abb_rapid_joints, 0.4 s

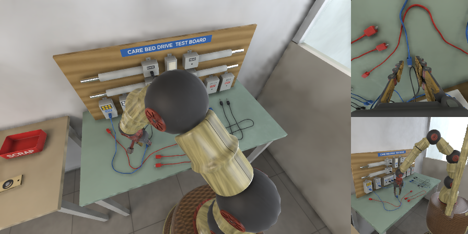R joints -29 8 34 105 -29 29 88, 504 190 859, 22 -15 -97, 56 83 0, 36. Torso joints 160. Base. Head -19 52. Camera 44 168 1647, 58 -20 -79, -32 -95 0
MoveAbsJ [-29.1,8.0,34.3,104.8,-28.8,28.9,88.3], vmax, fine, tool0;
g_MoveTo 35.9;
Set_torso [160.5];
Set_base [0.0,0.0,0.0];
Set_head [-19.0,51.9];

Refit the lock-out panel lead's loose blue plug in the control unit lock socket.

MoveAbsJ [-28.4,10.0,37.2,103.3,-32.6,25.1,90.9], vmax, fine, tool0;
